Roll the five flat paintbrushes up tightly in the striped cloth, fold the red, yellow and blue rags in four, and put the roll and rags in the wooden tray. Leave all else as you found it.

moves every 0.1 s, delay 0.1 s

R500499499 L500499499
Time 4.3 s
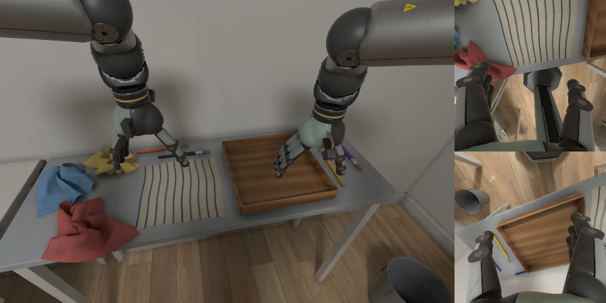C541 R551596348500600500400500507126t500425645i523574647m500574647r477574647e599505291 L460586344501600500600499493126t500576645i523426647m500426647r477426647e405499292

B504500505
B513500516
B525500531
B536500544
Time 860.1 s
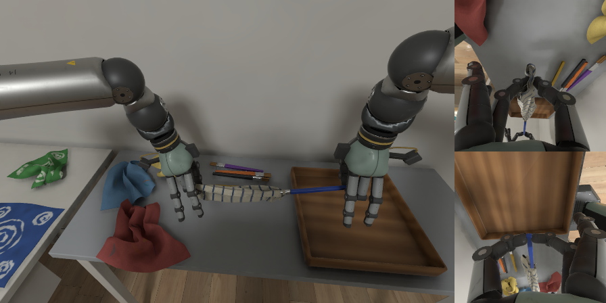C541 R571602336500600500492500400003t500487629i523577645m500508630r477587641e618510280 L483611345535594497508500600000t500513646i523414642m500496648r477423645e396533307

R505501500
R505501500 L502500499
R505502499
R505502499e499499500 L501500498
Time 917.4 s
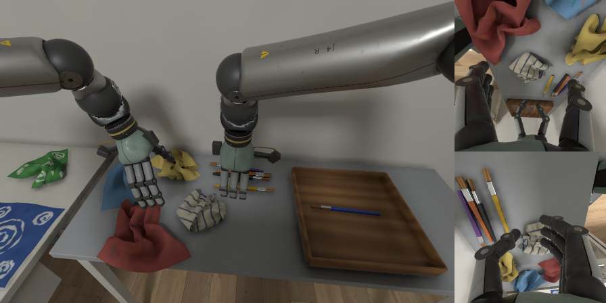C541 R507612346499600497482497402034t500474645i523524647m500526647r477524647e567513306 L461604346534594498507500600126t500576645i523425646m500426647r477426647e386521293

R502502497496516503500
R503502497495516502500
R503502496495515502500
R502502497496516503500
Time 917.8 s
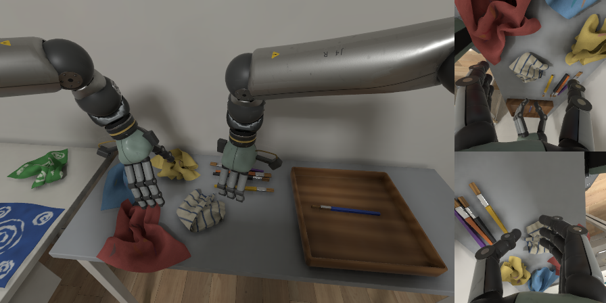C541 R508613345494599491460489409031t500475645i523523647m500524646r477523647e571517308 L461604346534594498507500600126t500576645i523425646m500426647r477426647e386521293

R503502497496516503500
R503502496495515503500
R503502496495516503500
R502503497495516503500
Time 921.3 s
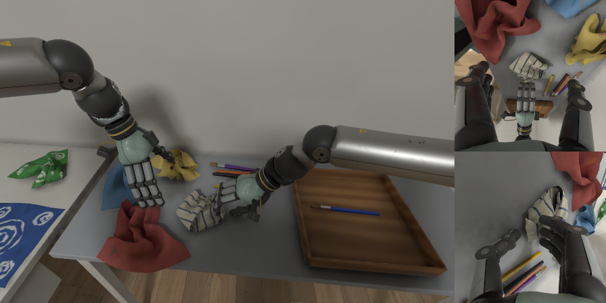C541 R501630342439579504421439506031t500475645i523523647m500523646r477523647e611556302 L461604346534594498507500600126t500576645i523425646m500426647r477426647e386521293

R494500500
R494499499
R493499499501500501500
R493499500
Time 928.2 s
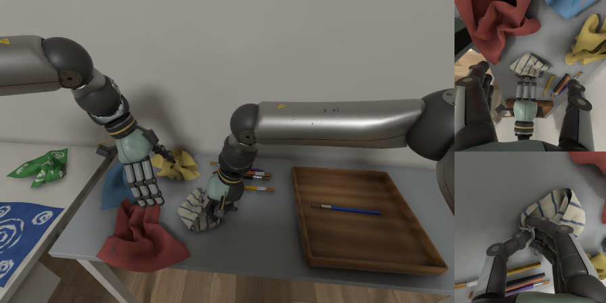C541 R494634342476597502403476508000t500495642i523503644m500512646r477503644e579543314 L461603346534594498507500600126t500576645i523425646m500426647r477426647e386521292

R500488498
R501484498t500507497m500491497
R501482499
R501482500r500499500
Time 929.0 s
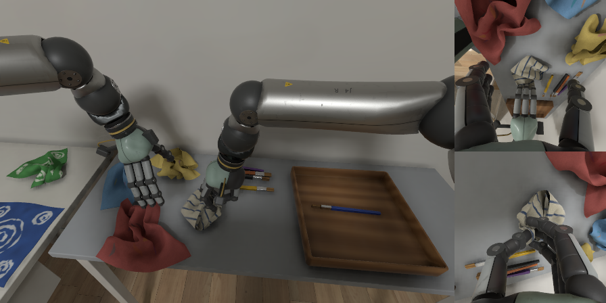C541 R494622341476597502403476508000t500495642i523502644m500512647r477502644e580537313 L461603346534594498507500600126t500576645i523425646m500426647r477426647e386521292

R501494499t500507497
R501497499r500499500
Rm500490497
hold
hold
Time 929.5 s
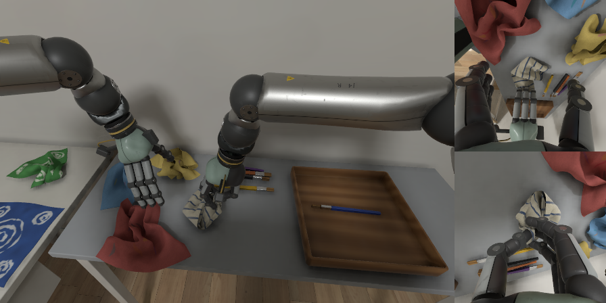C541 R494619341476597502403476508000t500496643i523501644m500512647r477501644e580535313 L461603346534594497507500600126t500576645i523425646m500426647r477426647e386521292

Rt500508497i500499500
hold
Rt500508496r500499500
R501498499t500508496m500489497 Lt500498500i500503500m500502500r500502500
R501496499501498500500m500488496 Lt500494500i500506500m500506500r500506500
R503492499501495500500i500499499r500499499 L501499499500500499500t500491500i500509500m500508500r500509500
R505487499500492499500t500509496e501487497 L501499498500500498500t500490500i500510500m500510500r500510500
R507481498500489499500i500499500 L501499498500500498500t500490500i500510500m500510500r500510500
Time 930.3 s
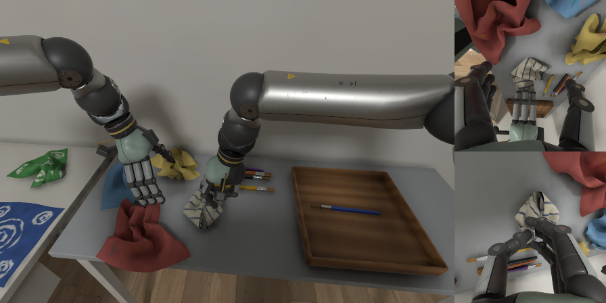C541 R494618341476597502403476504000t500496643i523500644m500512648r477500644e580534312 L461603346534594497507500600120t500570645i523432647m500432647r477432647e386521292

R508476498500486499500 L501500498500500497500t500492500i500510500m500510500r500510500
R509473498500484498500 L502500498500501496500t500494500i500510500m500511500r500511500
R509473498500484498500 L502500498500501496500t500494499i500511500m500511500r500511500
R508473498501484499500e496474491 L501500498500500497500t500494499i500511500m500511500r500511500
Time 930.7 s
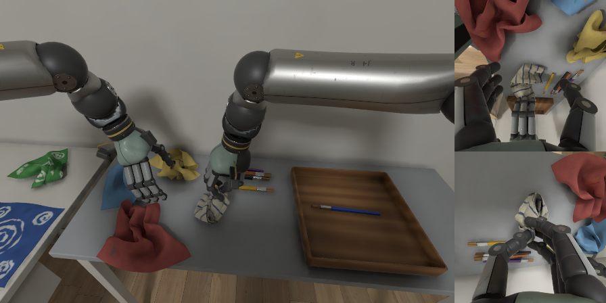C541 R498609341478598497404478485000t500496643i523500644m500512648r477500643e580527310 L461604346539592497508500600097t500560646i523445647m500445647r477445647e384523291

R509473498501484499500e494470488 L501500498500500497500t500492499i500512500m500511500r500511500
R510472497500484498500e494473488 L502499498500500496500t500492500i500512500m500511500r500511500
R510472498500483498500e492478490 L502499497499500496500t500491500i500512500m500511500r500512500
R508474499501484499500e492479490 L501499498499500497500t500490500i500505500m500505500r500505500
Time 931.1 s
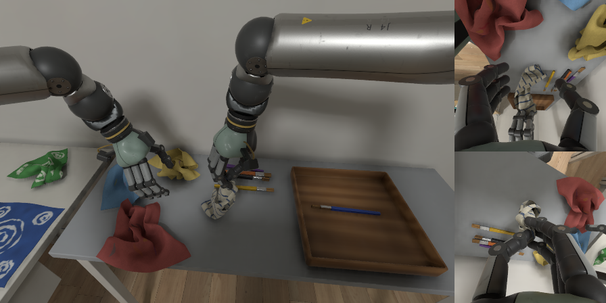C541 R501597341482598493410481461000t500496643i523500644m500512648r477500643e579515305 L461604346544590497508500600076t500553645i523459647m500458647r477458647e382525290

R508475498501484499500e493477487 L501500498500500497500t500490500i500505500m500505500r500505500
R508475497502484500500e495476485 L502500498500500496500t500490500
R507477497504485502500e502481486 L502500498500500496500t500490500
R507479498506485503500 L501500498500500497500t500498500i500503500m500503500r500503500
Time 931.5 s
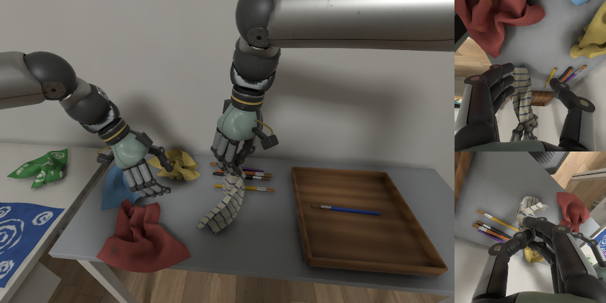C541 R505586340485598491422483440000t500496643i523500644m500513648r477500643e577505300 L462604345548587496508500600059t500542645i523466647m500465647r477465647e380528288

R507480498506485504500 L501499498500500497500t500493499i500505499m500506499r500505499
R506479499506486504500 L502499498500500496500t500498500i500500499m500501500r500501500
R505479498506485504500 L502500498500500496500t500495500i500501500m500501500r500501500
R505480497506485504500 L501500498500500497500t500499500i500497500m500498500r500498500
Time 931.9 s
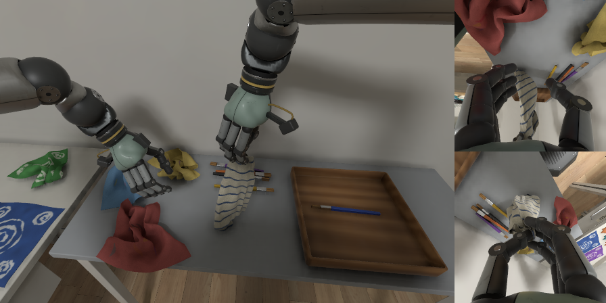C541 R507577340481598496438485423000t500496643i523500644m500513648r477500643e582500294 L462604345553585496508500600048t500536645i523470646m500469647r477469646e378530287

R506479498506485504500 L501500498499500497500i500498501m500498500
R507480498506486504500 L502499498499500496500
R506480498506486504500 L501500498500500496500
R506479498506485504500 L501500498500500497500
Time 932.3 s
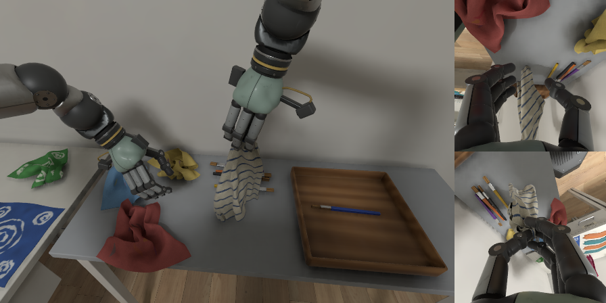C541 R509569340475597500458489410000t500497643i523500644m500513648r477500643e587496289 L463605345557582495508500600049t500535645i523467647m500468647r477467647e376532286

R506478498506485504500 L501500498500500497500
R506480498506485504500 L502499498500500496500
R505483498505487503500 L502500498500500496500
R504485498504489503500 L501500498
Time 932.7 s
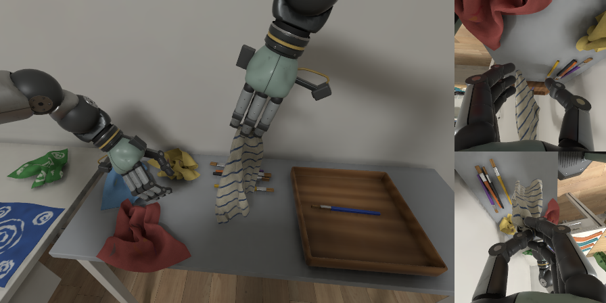C541 R511560340469595503480496402000t500497643i523500644m500513648r477500643e592494284 L463605344562579495508500600049t500535645i523467647m500467647r477467647e375534285

R503489499503492502500 L501499498500500498500
R503493499502496501500i500499500
R502496498501498501500
Rr500499501
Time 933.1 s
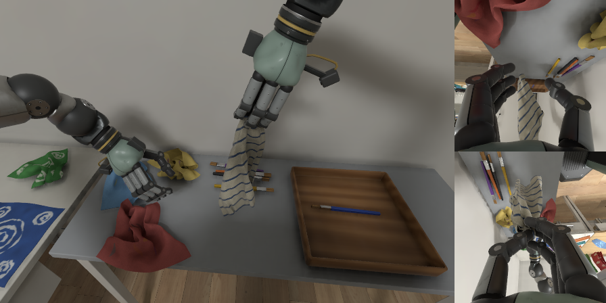C541 R512555340466594503492500400000t500497643i523500644m500513648r477500643e594493282 L463605344564577495508500600049t500535645i523467647m500467647r477467647e374536284

hold
R501500499r500499500
Rm500487496
hold
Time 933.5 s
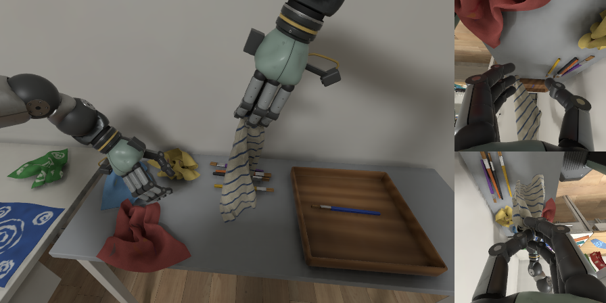C541 R512555340466594503493500400000t500497643i523499644m500513648r477499644e594493282 L463605344564577495508500600049t500535645i523467647m500467647r477467647e374536284

hold
Rt500509495m500487495
hold
hold
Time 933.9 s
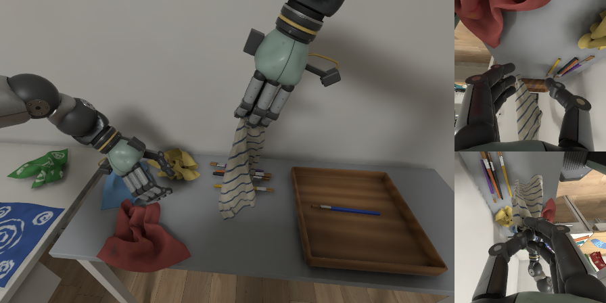C541 R512555340466594503493500400000t500496643i523499644m500512648r477499644e594493282 L463605344564577495508500600049t500535645i523467647m500467647r477467647e374536284

hold
hold
hold
hold
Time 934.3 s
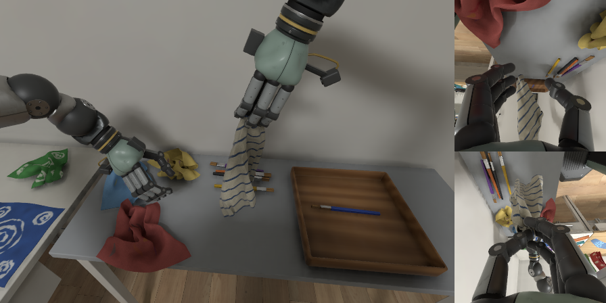C541 R512555340466594503493500400000t500496643i523499644m500512648r477499644e594493282 L463605344564577495508500600049t500535645i523467647m500467647r477467647e374536284

hold
hold
hold
hold
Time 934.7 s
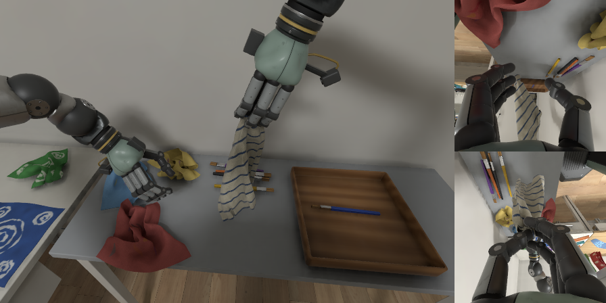C541 R512555340466594503493500400000t500496643i523499644m500512648r477499644e594493282 L463605344564577495508500600049t500535645i523467647m500467647r477467647e374536284

hold
hold
hold
hold
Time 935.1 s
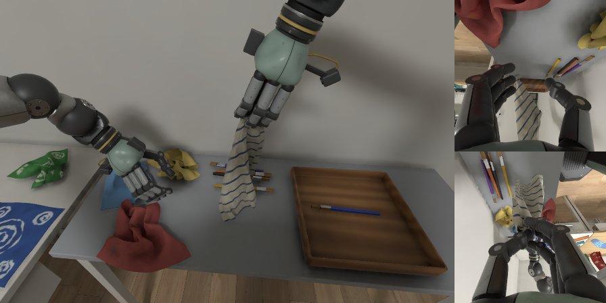C541 R512555340466594503493500400000t500496643i523499644m500512648r477499644e594493282 L463605344564577495508500600049t500535645i523467647m500467647r477467647e374536284

hold
hold
hold
hold
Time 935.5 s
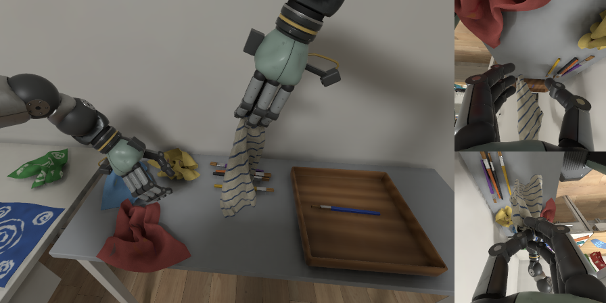C541 R512555340466594503493500400000t500496643i523499644m500512648r477499644e594493282 L463605344564577495508500600049t500535645i523467647m500467647r477467647e374536284

hold
hold
hold
hold
